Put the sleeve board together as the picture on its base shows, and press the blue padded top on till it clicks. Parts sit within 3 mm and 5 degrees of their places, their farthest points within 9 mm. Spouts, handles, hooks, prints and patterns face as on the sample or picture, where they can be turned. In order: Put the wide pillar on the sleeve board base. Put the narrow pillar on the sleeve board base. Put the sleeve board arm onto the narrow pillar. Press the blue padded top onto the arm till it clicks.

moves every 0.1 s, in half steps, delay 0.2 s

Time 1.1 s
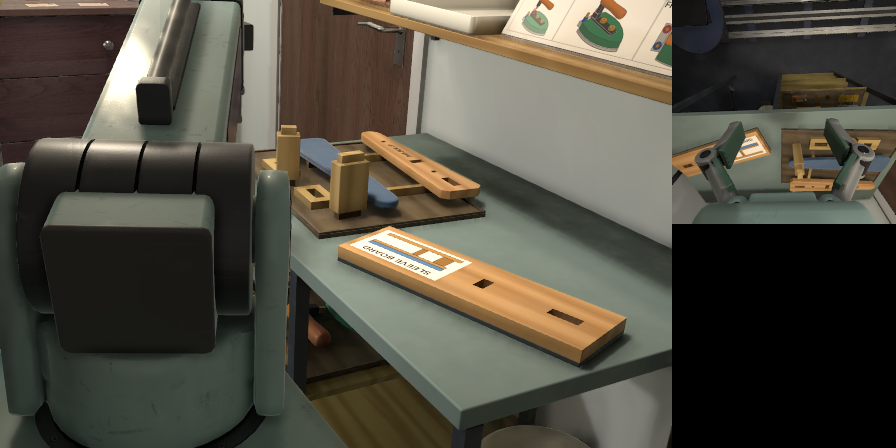C522 R460571528500600500453500588096e462519503

hold
R500504500
R500516500e500516500
R500534500e500534500
R500552500e500552500
R500568500e500566498
R500572500e500572500
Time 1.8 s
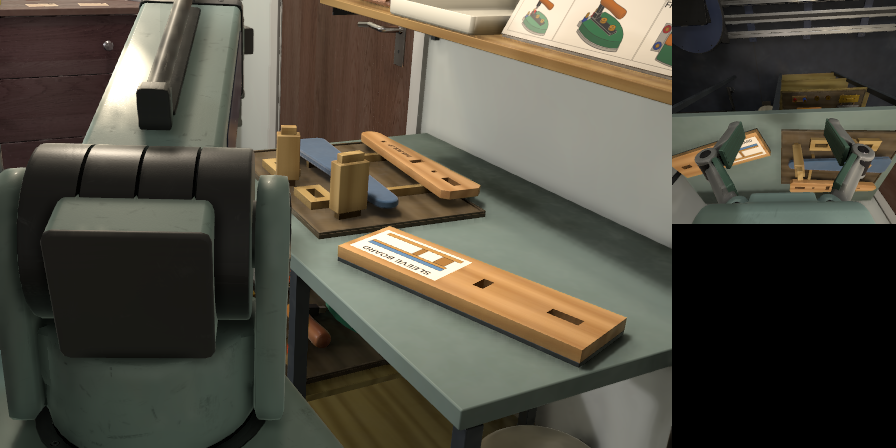C522 R460574528500600500453500588096e462524503

R500570500e500570500
R500564500e500564500
R500560500e500560500
R500556500e500556500
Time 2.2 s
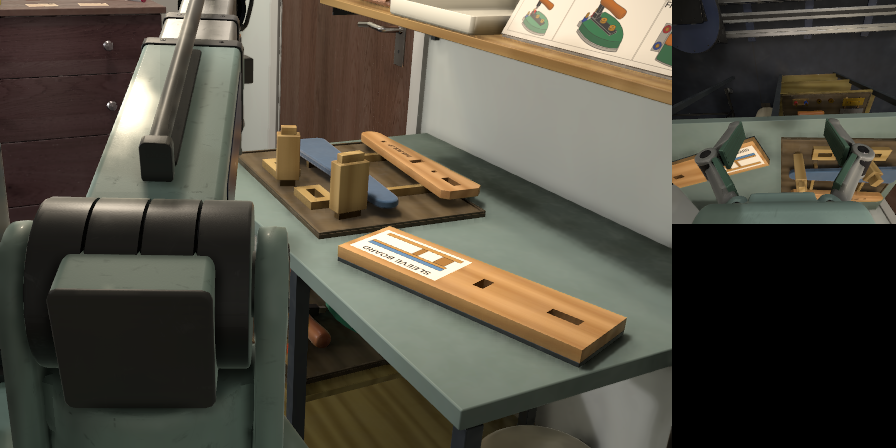C522 R460585528500600500453500588096e462534503

R500552500e500552500
R500544500e500546500
R500532500e500534500
hold
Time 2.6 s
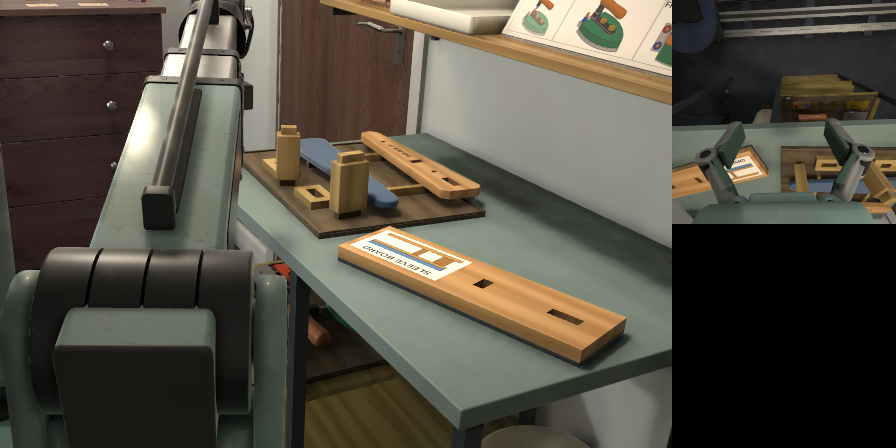C522 R460594528500600500453500588096e462543503

hold
hold
hold
R502500502500500500460
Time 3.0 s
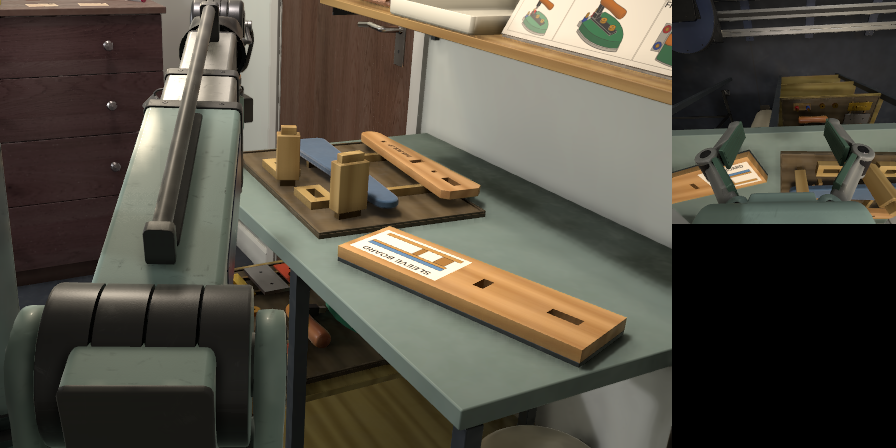C522 R460597528500600500453500588096e462545503

R512496511500500500460
R528490522500498500460
R553482541500498500461
R576476560500496500500
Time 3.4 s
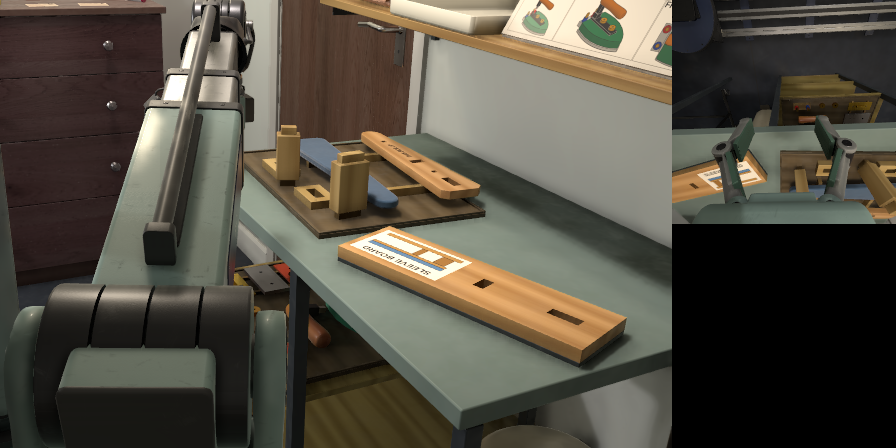C522 R462596529500600500453500588055e463545505

R594470573500496500500
R605468579500496500500
R608466582500496500500
R610464585500496500500
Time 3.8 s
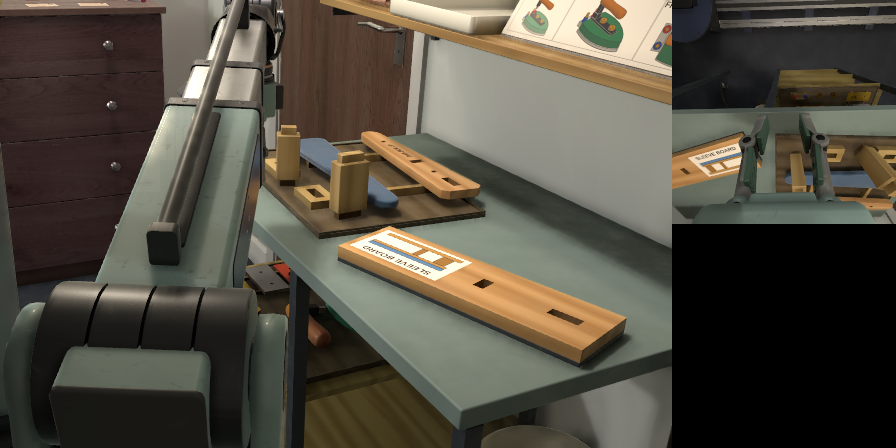C522 R474592539500600500451500587039e474541515

R612466585500496498500
R612470585500494498500
R610480583
R603486577
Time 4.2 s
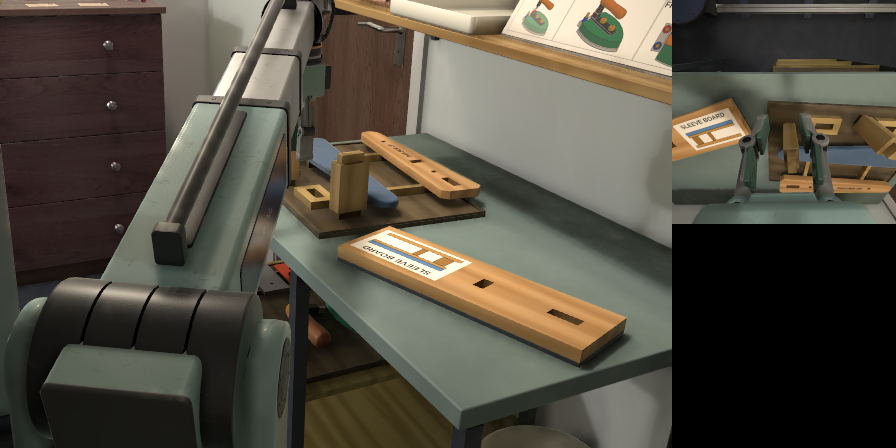C522 R492587552500600500449500586039e489536528

R585494563500498500500
R564496547
R539498528500498500500
R520500514
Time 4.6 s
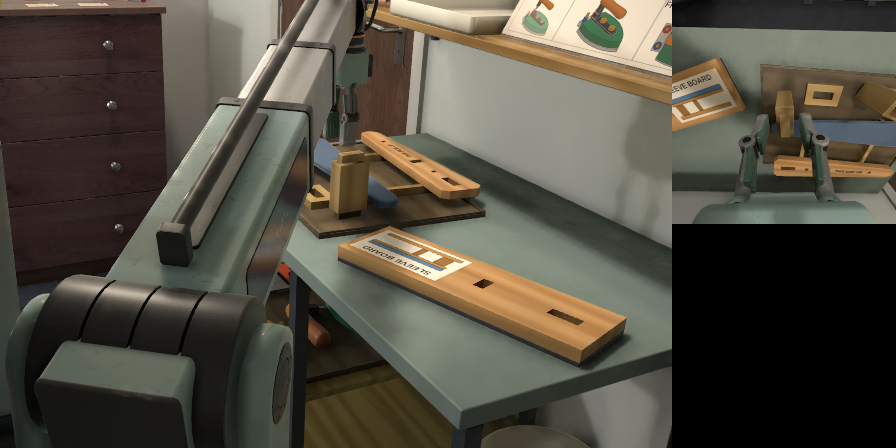C522 R506585563500600500447500585039e502534539

hold
hold
hold
hold
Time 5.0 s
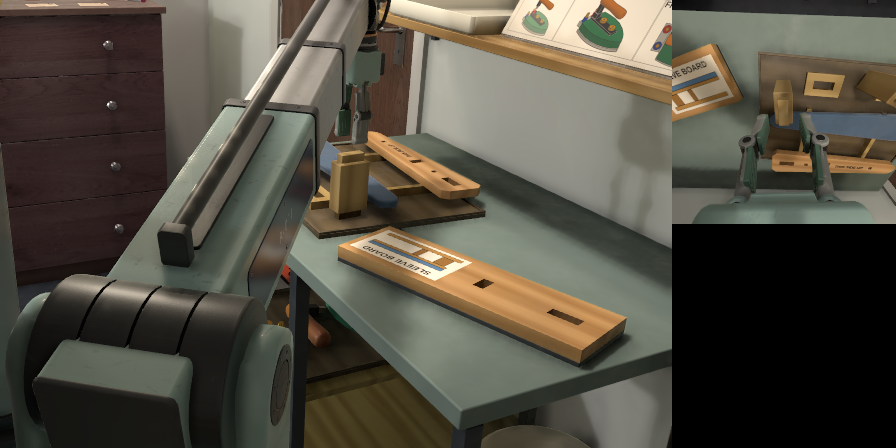C522 R509585565500600500447500585039e504534541

R502514498502498498500
R502528498
R502540498
R502542500502500500484
R500536500502500500500
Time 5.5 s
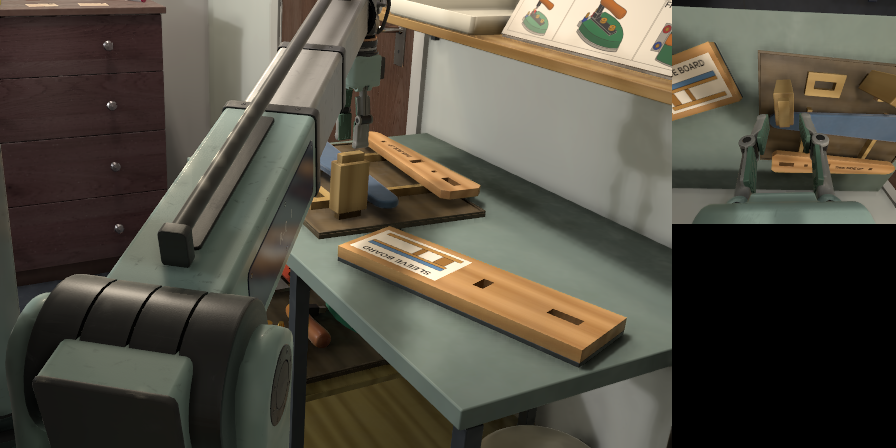C522 R509587564500600500446500584039e504535540

R500528500
R500518500
hold
hold
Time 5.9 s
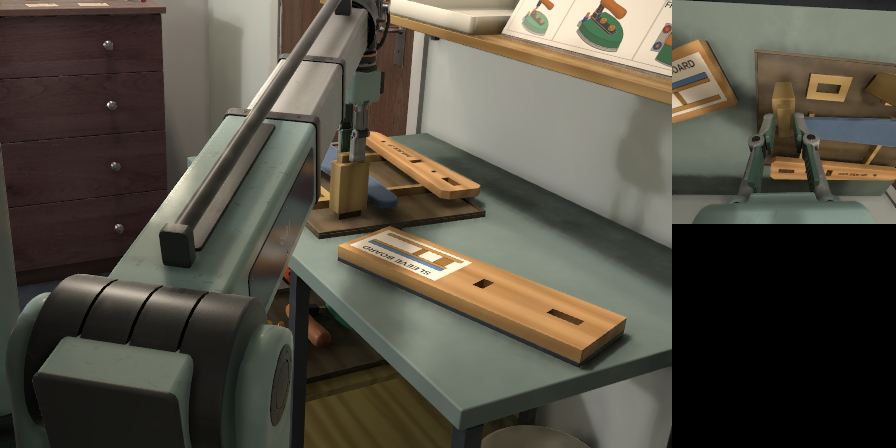C522 R509593564500600501446499584023e504541540

R500502500500500500484
hold
hold
hold
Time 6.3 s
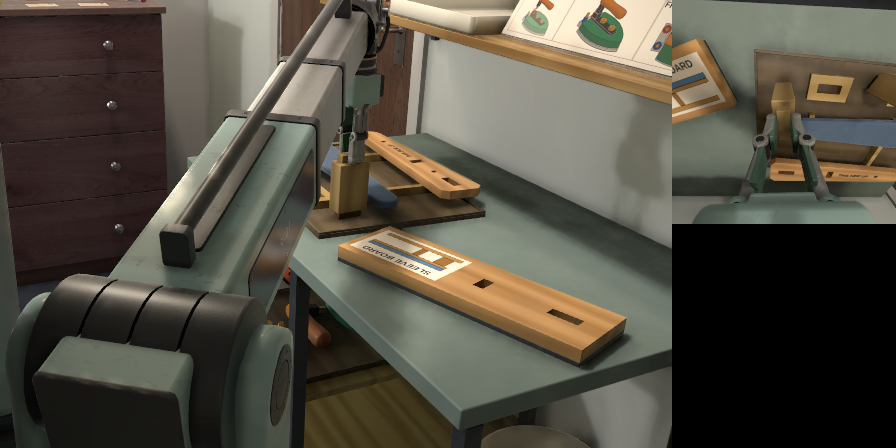C522 R509593564500600501446499584015e504541540

R500498500500500500492
R500482500
R503464496
R515444476500508500500
R530436451500520500500
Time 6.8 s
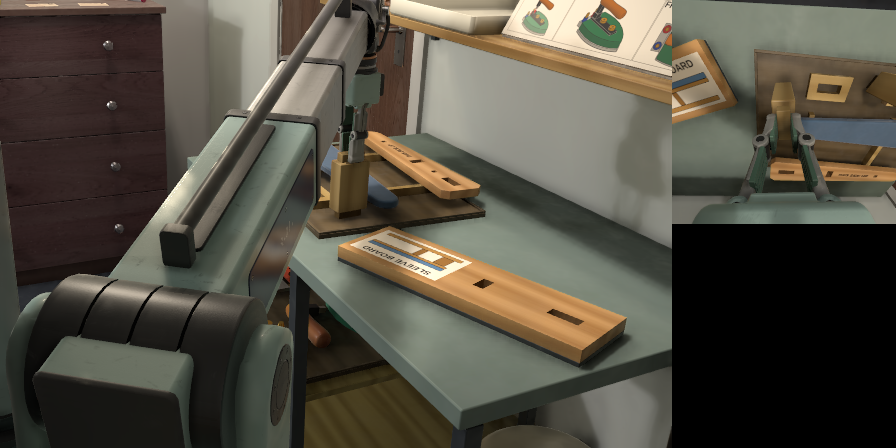C522 R509592564500600501446499584015e504540539

R552446422500532500500
R568464399500542502500
R581480389500546502500
R586490384498548500500
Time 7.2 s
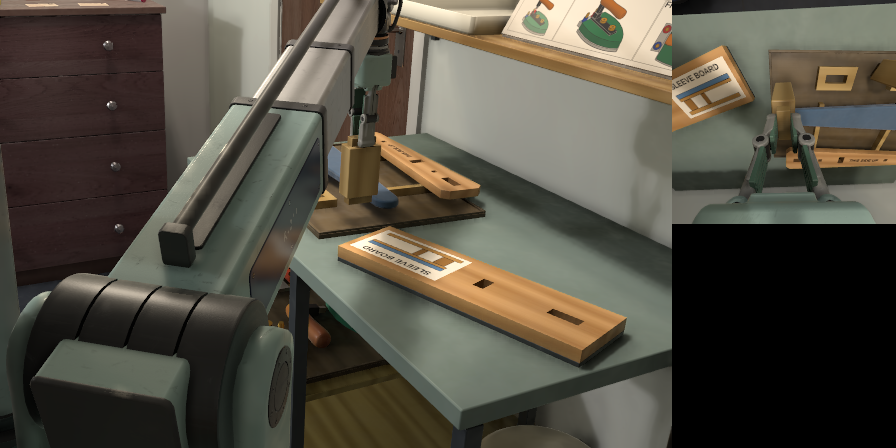C522 R516583555500600501458499591015e510532530

R588496383498550500500
R588498383498550500500
R590498383500550500500
R590500383500550500500
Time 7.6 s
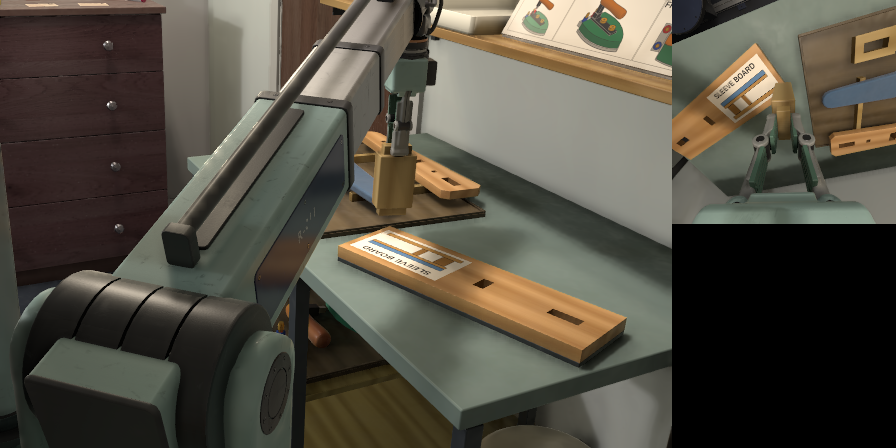C522 R529582536500600501484499599015e521532513

R590500383498550500500
R590502383498550500500
R590500383498550500500
R590500383498550498500
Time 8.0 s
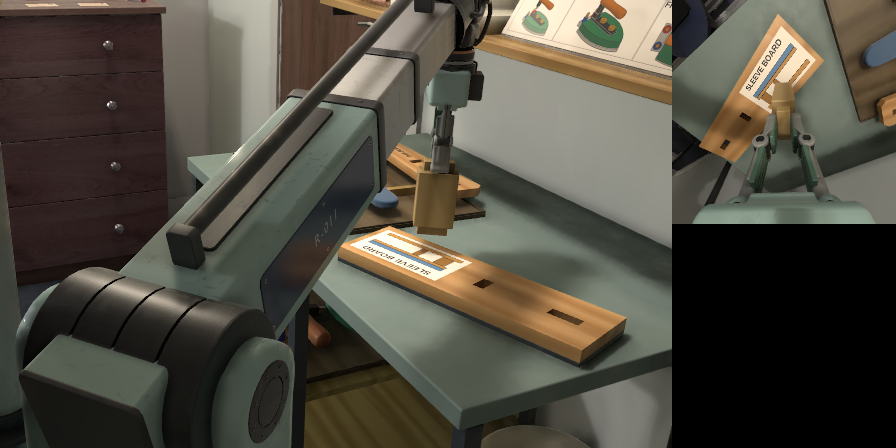C522 R543582518500600501511499599015e533532496

R590500383500550498500
R590502383500550500500
R590504383500550500500
R592506383498550500500
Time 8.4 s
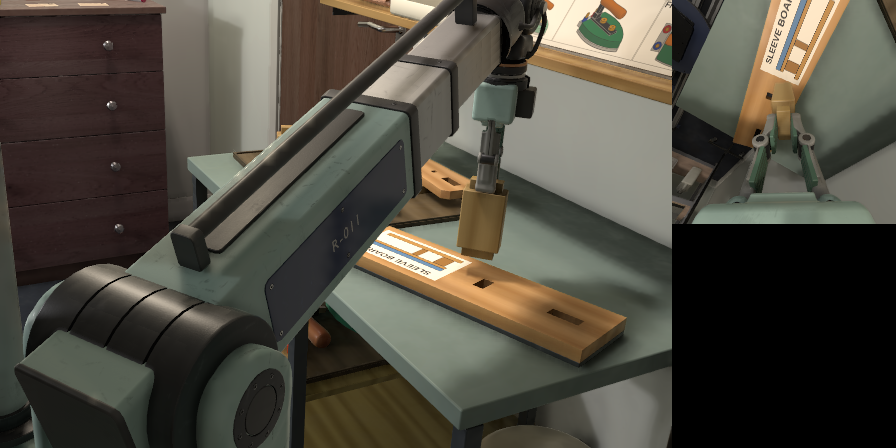C522 R557582500500600501537499593015e544533480

R589510389498548500500
R585514396498544500500
R569520420498534500500
R551524445500524500500
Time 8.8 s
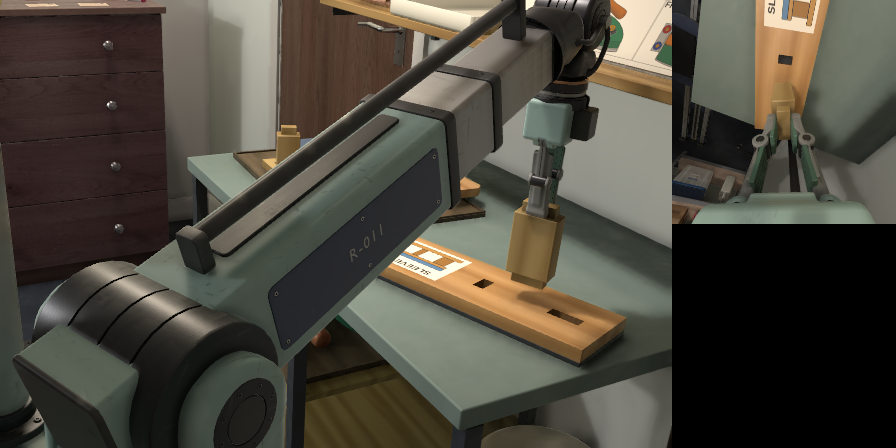C522 R572584482500600500560500580015e556534464

R530518471500514500500
R515510487
hold
hold
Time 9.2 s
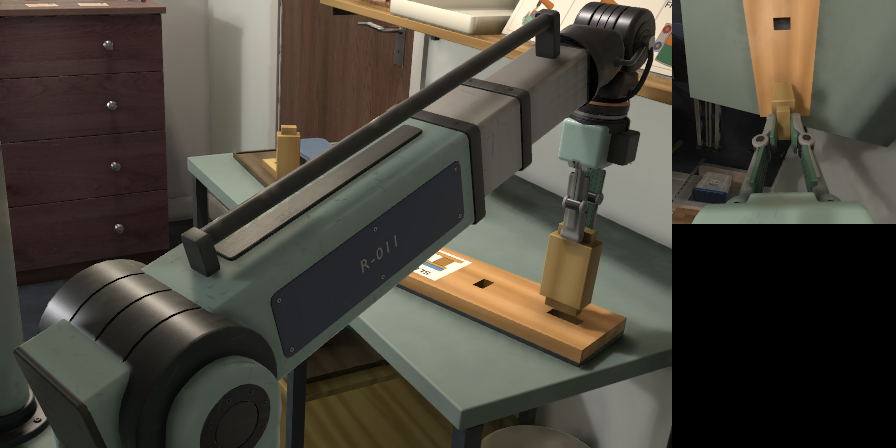C522 R578587475500600500568500573015e561537458

hold
R500500500
hold
R500506500498500498500
R500512502
R500520502
R500522502
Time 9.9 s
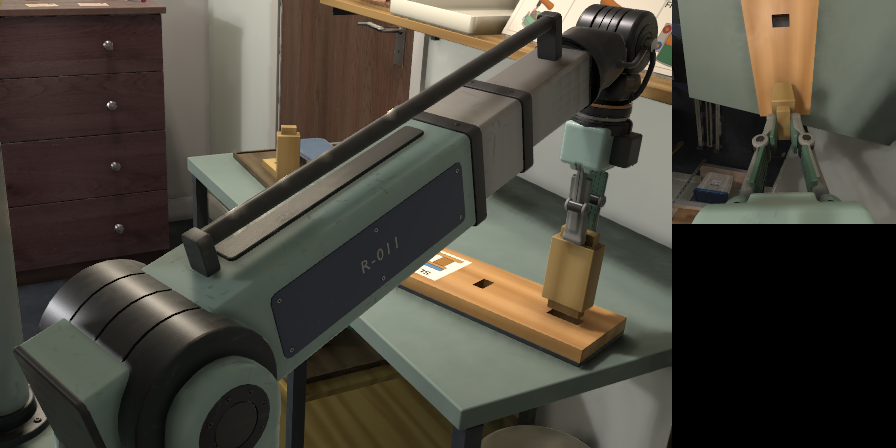C522 R578587475500600500569500573015e561538458

R500524500
R500524500
R500526500
R500526500
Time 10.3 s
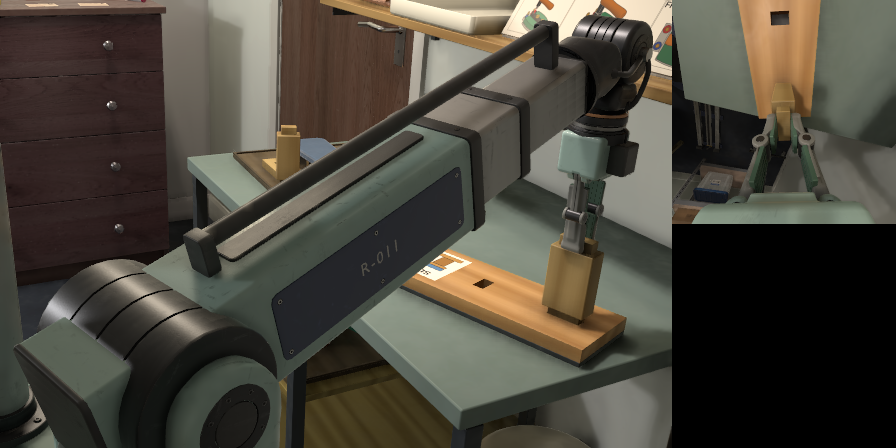C522 R578591475501600499569500573015e561541459

R502524500
R502520500
R502522502
R502526502
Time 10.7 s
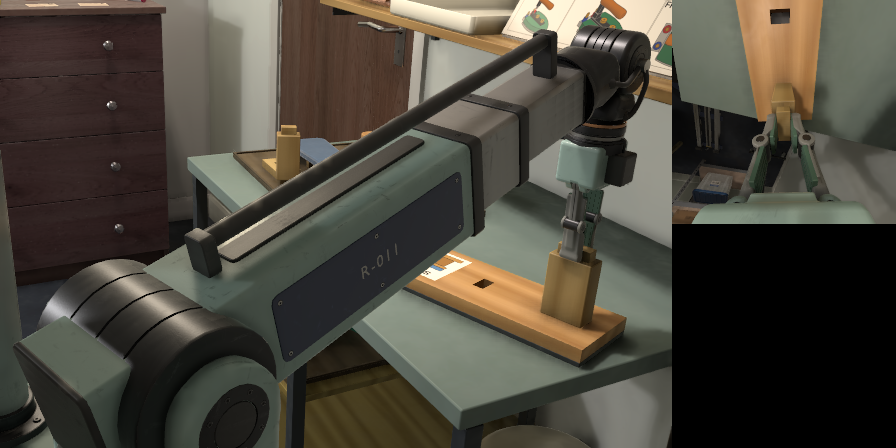C522 R578593475501600500569500573015e561542458

R502528502
R502530502
R502532502
R502536502
R502538502
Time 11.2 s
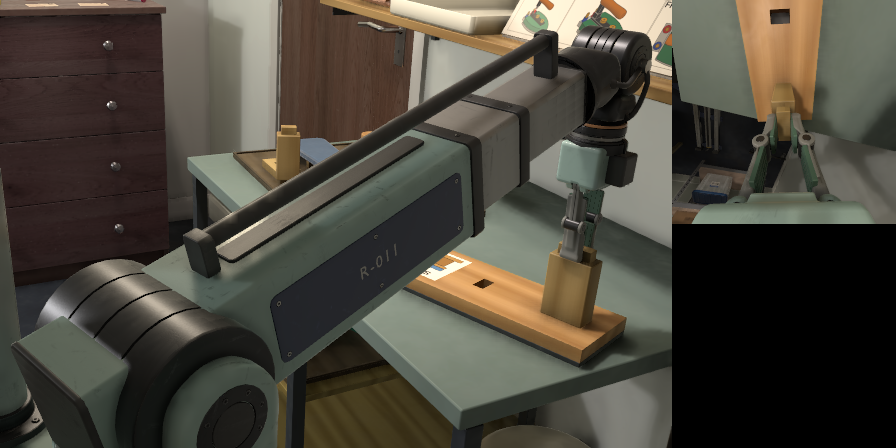C522 R578593475500600500569500573015e561543459

R502540502
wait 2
R500522502
R500506500498500498511
R500502500
hold
R498502498
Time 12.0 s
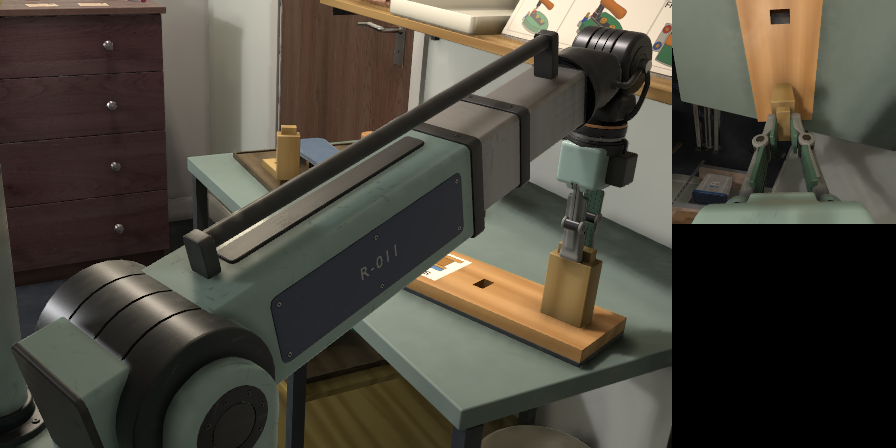C522 R578593475500600500569500573016e561542458

hold
hold
hold
hold
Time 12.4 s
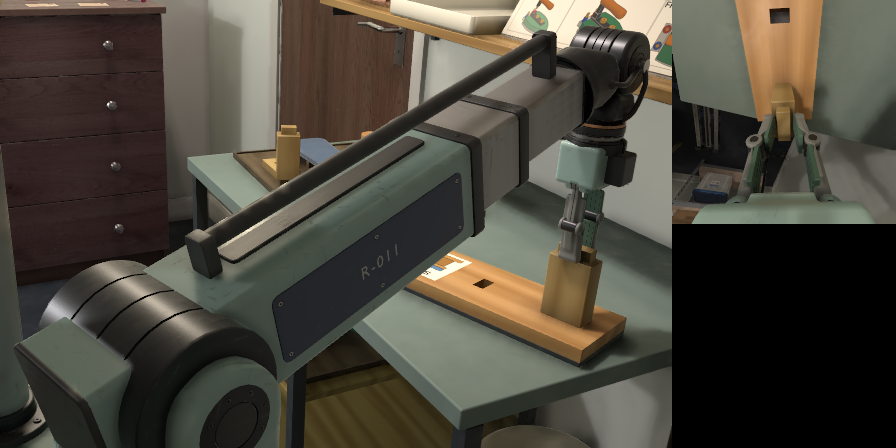C522 R578593475501600500569499573026e560542458

R500500500500500500512
R500488500
R500474500
R500462500
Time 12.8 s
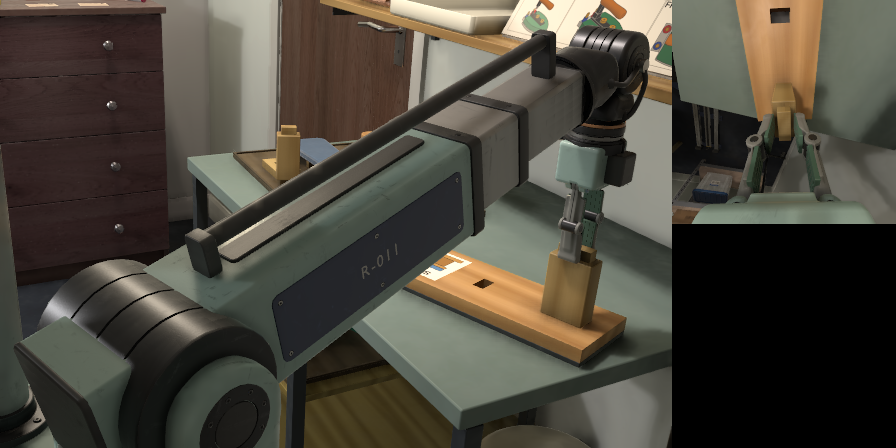C522 R578593475501600500569499573032e560542458

R500460500
R500472500
R500484500
hold
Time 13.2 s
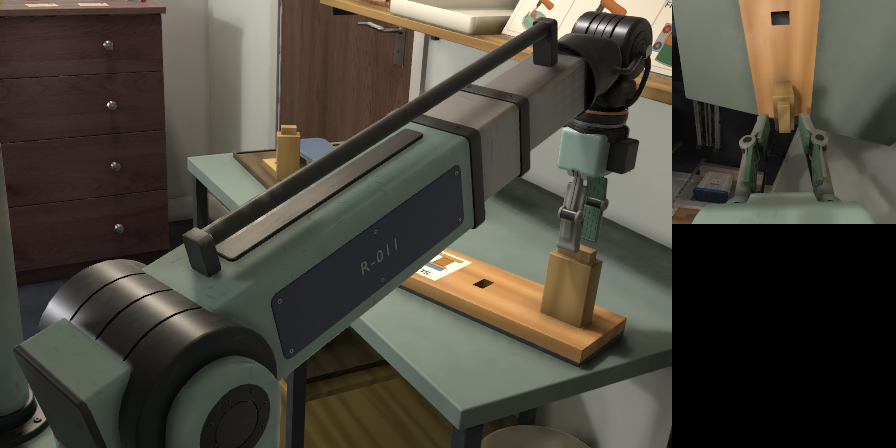C522 R578587475501600500569499573038e560537458

hold
R500500500
hold
hold
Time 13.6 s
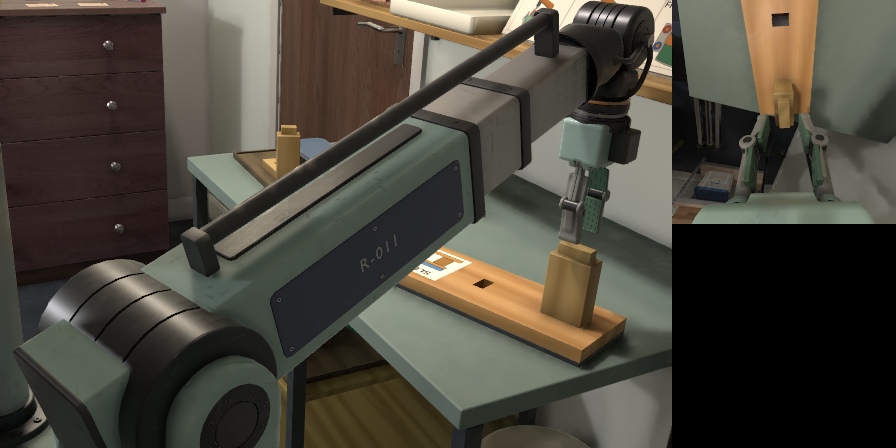C522 R578586475501600500569499573038e560536458

B500504500
B500510500
B500517500
B500524500
B500532500
B500538500
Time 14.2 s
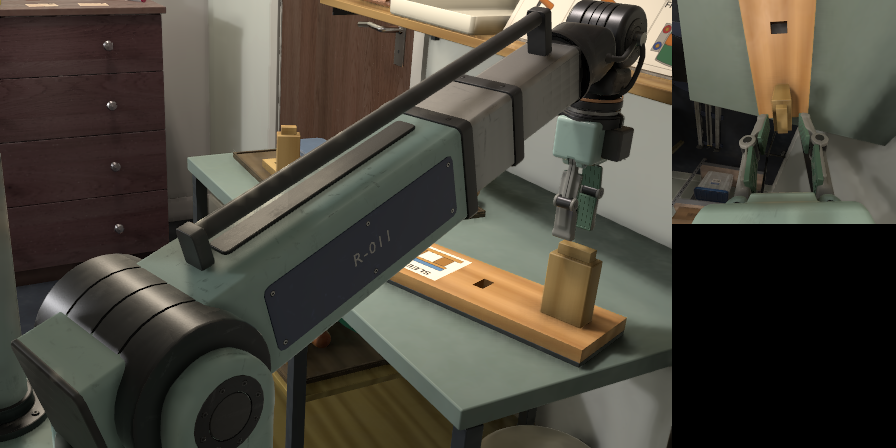C522 R576586479501600500569499573038e557536464

B500544500
B500549500
B500555500
B500559500
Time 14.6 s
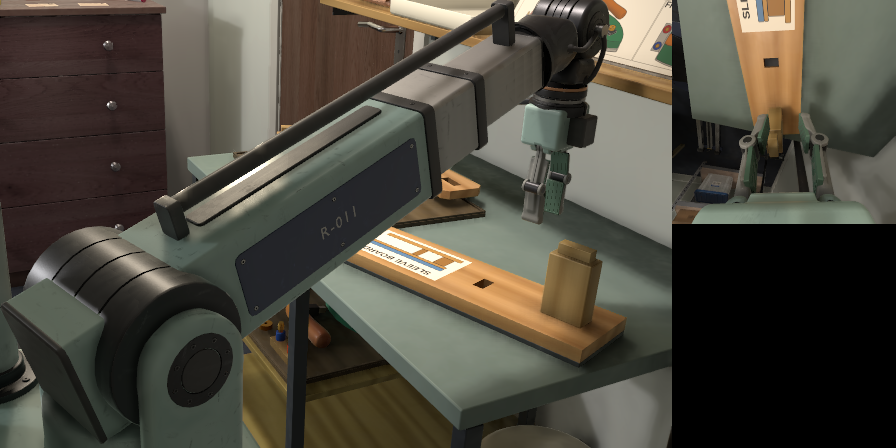C522 R568586495501600500569499573038e549536480

B500563500
B500566500
B500569500
B500571500
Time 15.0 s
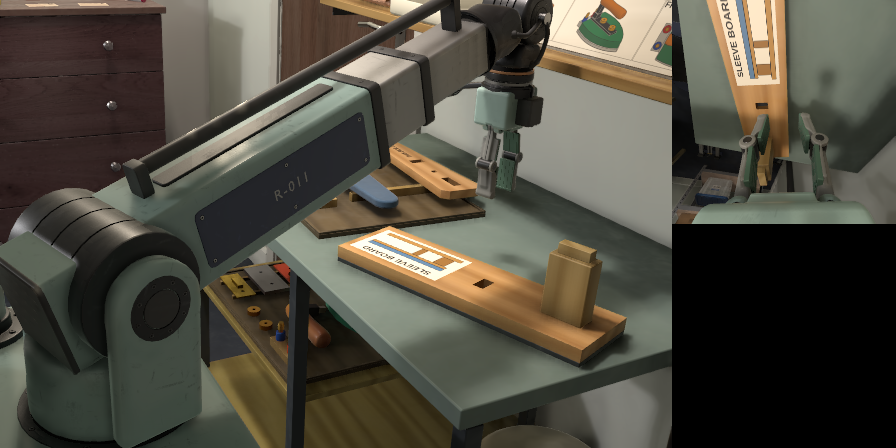C522 R555586518501600500569499573038e536537504

B500572500
B500573500
B500573500
B500572500
